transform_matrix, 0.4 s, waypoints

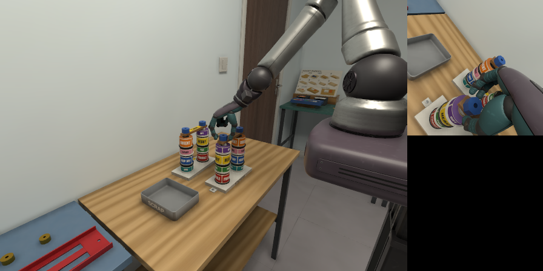R 459 -9 1009, 0 -1 -100, 93 37 -1, 38, tips 15 20 124, 24 73 126, 6 74 125, -10 40 66, -22 39 59. Base. Camera 61 599 1283, 59 -73 -35, -78 -63 0
matrix: -0.368 0.930 -0.001 0.459 0.930 0.368 -0.013 -0.009 -0.012 -0.005 -1.000 1.009; gripper: 0.038; thumb: 0.015 0.020 0.124; index: 0.024 0.073 0.126; middle: 0.006 0.074 0.125; ring: -0.010 0.040 0.066; little: -0.022 0.039 0.059
base: 0.000 0.000 0.000

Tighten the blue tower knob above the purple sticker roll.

matrix: -0.811 0.585 -0.004 0.460 0.585 0.811 -0.004 -0.011 0.001 -0.006 -1.000 1.010; gripper: 0.027; thumb: 0.015 0.024 0.124; index: 0.024 0.064 0.126; middle: 0.006 0.066 0.125; little: -0.021 0.039 0.059
